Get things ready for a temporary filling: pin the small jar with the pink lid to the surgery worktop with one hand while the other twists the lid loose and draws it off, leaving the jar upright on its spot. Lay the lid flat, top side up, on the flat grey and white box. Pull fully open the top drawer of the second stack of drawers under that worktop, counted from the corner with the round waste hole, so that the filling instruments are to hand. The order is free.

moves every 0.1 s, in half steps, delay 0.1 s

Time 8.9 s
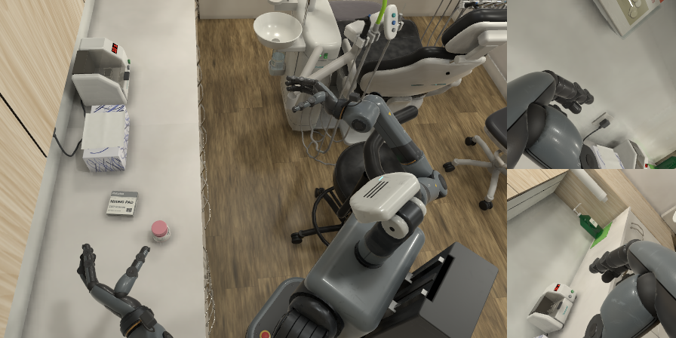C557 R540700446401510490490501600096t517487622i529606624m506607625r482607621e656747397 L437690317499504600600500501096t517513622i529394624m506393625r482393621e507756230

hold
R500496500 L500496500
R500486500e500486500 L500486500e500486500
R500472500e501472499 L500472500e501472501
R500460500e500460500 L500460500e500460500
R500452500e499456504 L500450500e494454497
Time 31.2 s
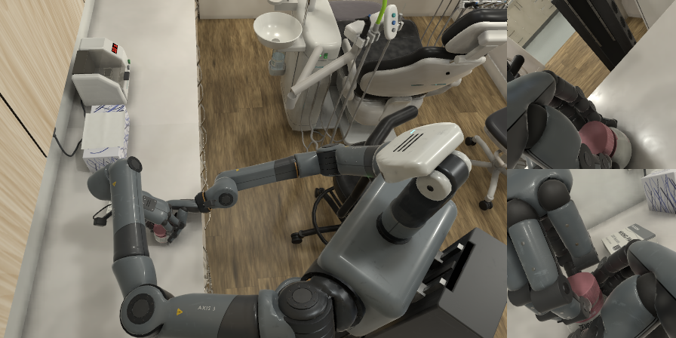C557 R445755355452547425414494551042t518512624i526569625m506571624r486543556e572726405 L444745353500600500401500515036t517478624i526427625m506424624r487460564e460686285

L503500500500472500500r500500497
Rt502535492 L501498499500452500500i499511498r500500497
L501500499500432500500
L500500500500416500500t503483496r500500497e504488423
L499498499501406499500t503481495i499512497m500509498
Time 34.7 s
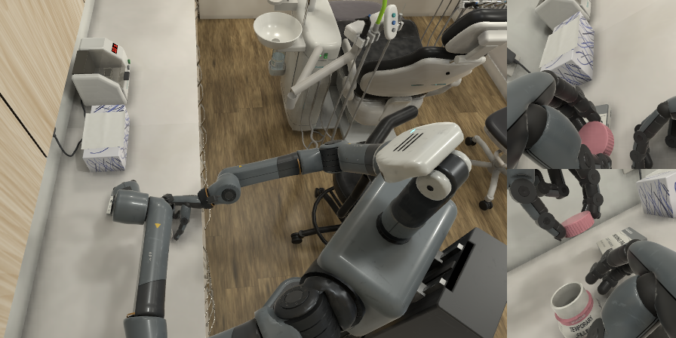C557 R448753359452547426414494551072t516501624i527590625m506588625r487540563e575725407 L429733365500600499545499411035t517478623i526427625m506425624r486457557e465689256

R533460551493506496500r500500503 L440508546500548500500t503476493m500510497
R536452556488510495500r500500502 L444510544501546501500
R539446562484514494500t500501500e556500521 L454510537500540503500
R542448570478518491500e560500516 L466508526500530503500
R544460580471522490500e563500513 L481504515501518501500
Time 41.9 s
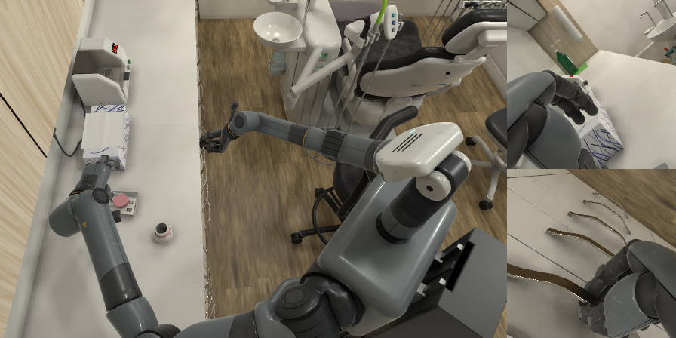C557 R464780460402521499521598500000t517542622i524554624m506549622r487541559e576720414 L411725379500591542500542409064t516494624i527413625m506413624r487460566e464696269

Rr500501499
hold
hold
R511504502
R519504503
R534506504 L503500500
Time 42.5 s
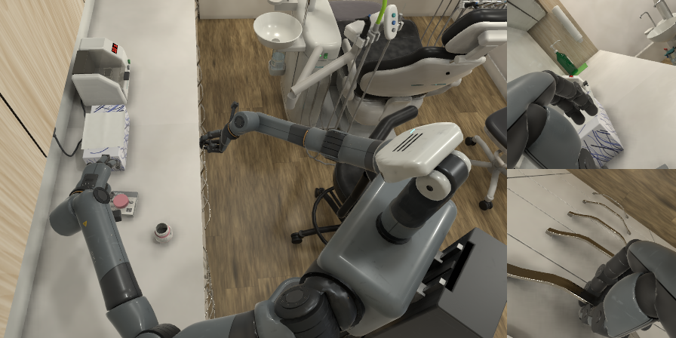C557 R464780460402521499521598500000t517542622i524554624m506549622r487542557e576720414 L411725380500591542500542409064t516494624i527413625m506413624r487460566e464696269

R551506506
R573506509e572524500
R588506509 L503496500
R600506511
R607506512 L500500500
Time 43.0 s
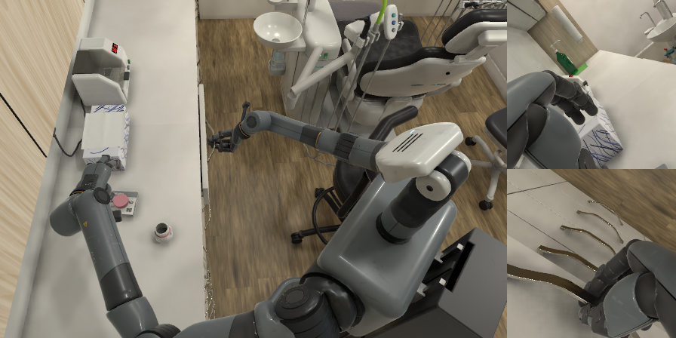C557 R474780461402521499521598500000t517542622i524553624m506548622r487542557e590724415 L411725380500591542500542409064t516494624i527413625m506413624r487460566e464696269

R610506512
R610506512 L501500501
R610506512t503522490m500494496r500501499
R610504512
R610504512e582498474
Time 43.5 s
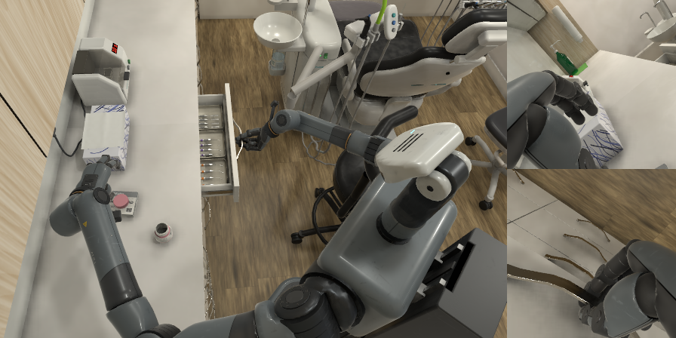C557 R500780464402521499521598500000t517542622i524553624m506548622r487542557e614725413 L411725380500591542500542409064t516494624i527413625m506413624r487460566e464696269

R608506511
R605504511
R601504510
R591504509
R580504507
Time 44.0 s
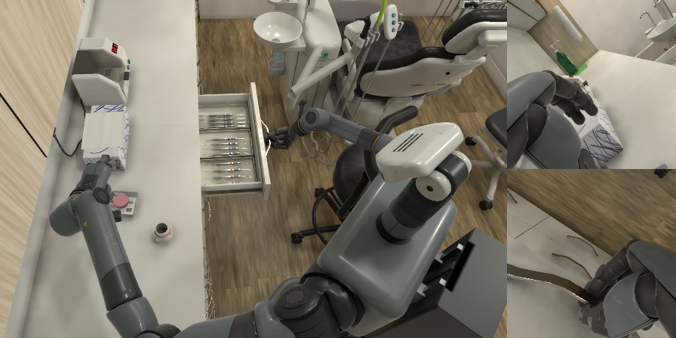C557 R529780467402521499521598500000t517542622i524553624m506548621r486543556e633723408 L411725380500591542500542409064t516494624i527413625m506413624r487460566e464696269

R563504505
R548504503
R531504501
R520504502
hold
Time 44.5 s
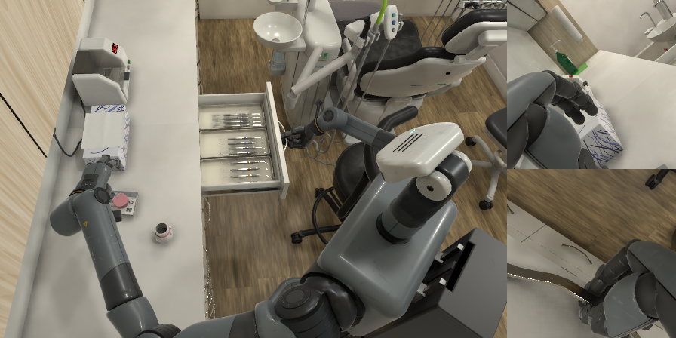C557 R543780468402521499521598500000t517542622i524553623m506548621r486543556e641721404 L411725380500591542500542409064t516494624i527413625m506413624r487460566e464696269

hold
R504504498
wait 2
R508504500
R513504501
R516504501
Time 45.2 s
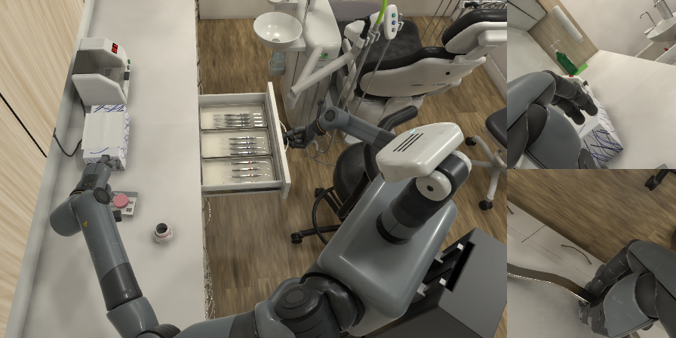C557 R545780468402521499521598500000t517542622i524553623m506548621r486543556e642721404 L411725380500591542500542409064t516494624i527413625m506413624r487460566e464696269

R517504499
R517504499
R516504501
R516504501
R517504499
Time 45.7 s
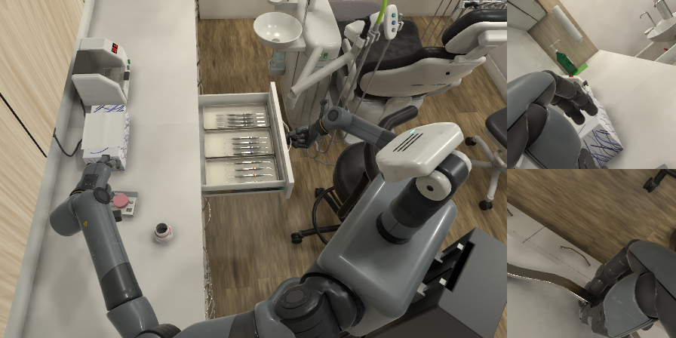C557 R547780469402521499521598500000t517542622i524553624m506548621r486543556e643720403 L411725380500591542500542409064t516494624i527413625m506413624r487460566e464696269

R521504500
R500502500
R500502500
R506502500
hold
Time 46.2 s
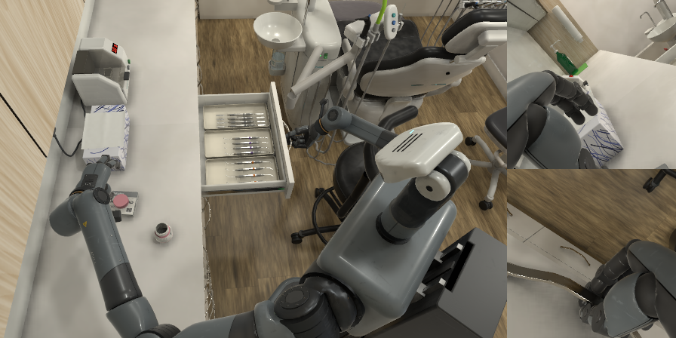C557 R547780469402521499521598500000t517543622i524553623m506548621r486543556e643720403 L411725380500591542500542409064t516494624i527413625m506413624r487460566e464696269

hold
hold
R508504500t502511496i499493497m500497498
R513504501t499500500i500499500m500499500
R518502500t500499500i500501500m500501500
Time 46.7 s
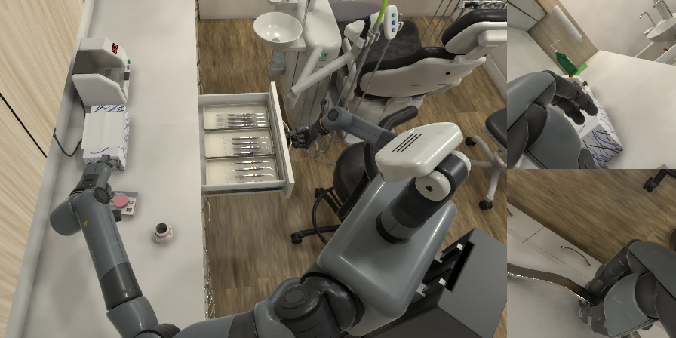C557 R547780469402521498521598500000t517542622i524553623m506548621r486543556e643720403 L411725380500591542500542409064t516494624i527413625m506413624r487460566e464696269

R526502501t500499500i500502500m500502500
R537498504t500500499i500502499m500503499
R548492506t500501499i500502500m500502499
R557484505t501494499i501507500m500509499r500498504
R558470507t501489499i501513499m500514498r500497506
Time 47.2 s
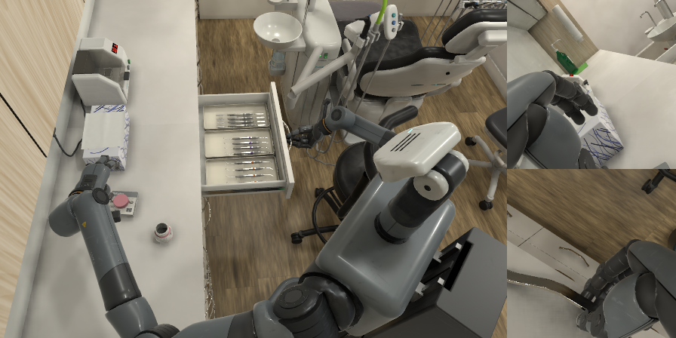C557 R551780469402521498521598500010t516533624i525559625m506559625r486543556e645719402 L411725379500591542501542409064t516494624i527413625m506413624r487460566e464696269

R538456502501500501500t501481500i502518500m500520500r500498507
R519444503m500516501r500499506
R507440501t500492500m500508501r500500505
R506444503
R507460501
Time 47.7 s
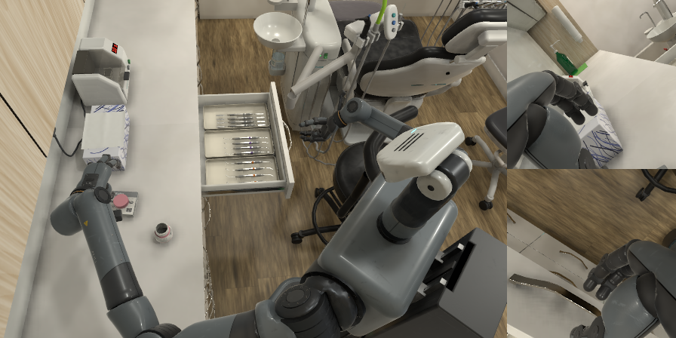C557 R562770470402521499521598501042t517517623i526576624m506576624r487540564e654712400 L412725380500591542500542409064t516494624i527413625m506413624r487460566e464696269

R507476501
hold
hold
R501500501 L500500503
hold
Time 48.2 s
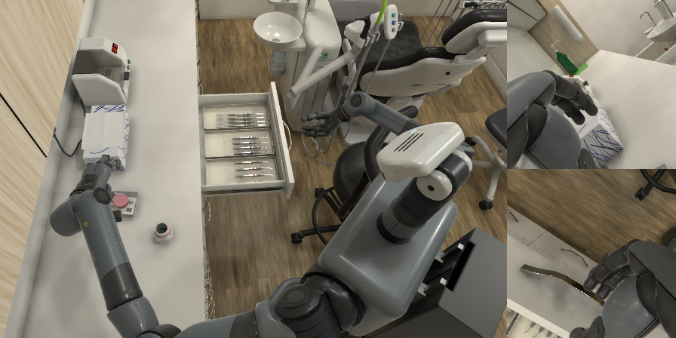C557 R563762470402521499521598501045t517516623i526577624m506578624r487540566e656709400 L411725379500591542501542409064t516494624i527413625m506413624r487460566e464696269

L501500501
R500500500
R499500499
hold
hold
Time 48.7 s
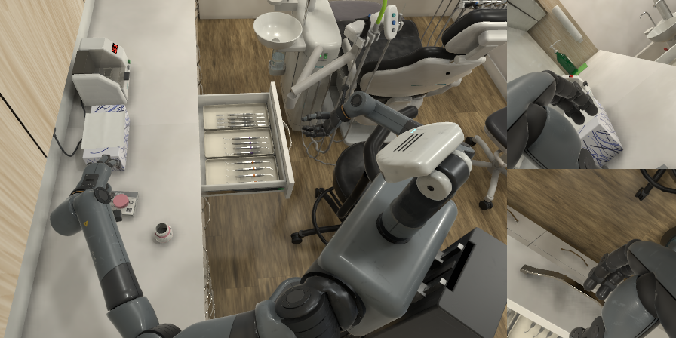C557 R563762470402521499521598501045t517516623i526577624m506578624r487540566e656709400 L412725380500591542500542409064t516494624i527413625m506413624r487460566e464696269

hold
hold
hold
hold
hold
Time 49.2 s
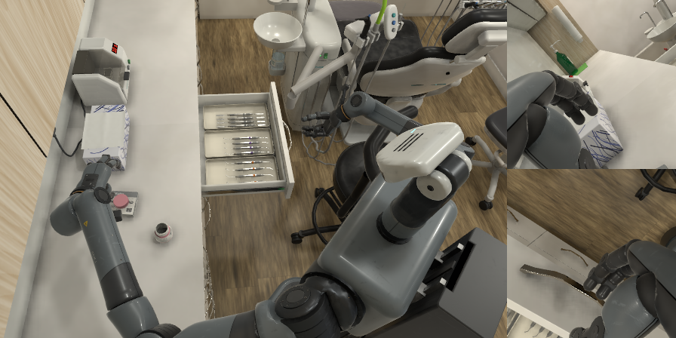C557 R563762470402521499521598501045t517516623i526577624m506578624r487540566e656709400 L412725380500591542500542409064t516494624i527413625m506413624r487460566e464696269

hold
hold
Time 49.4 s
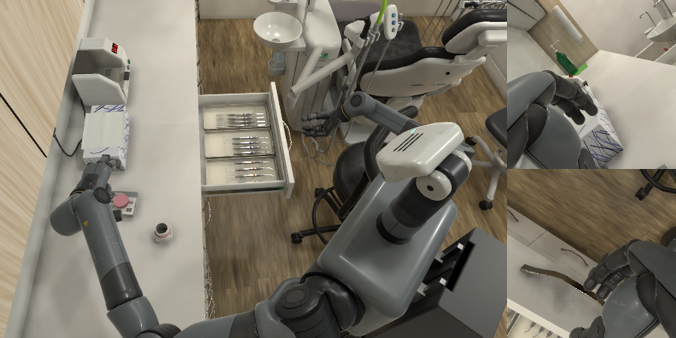C557 R563762470402521499521598501045t517516623i526577624m506578624r487540566e656709400 L411725380500591542500542409064t516494624i527413625m506413624r487460566e464696269

hold
hold
R500500500
done
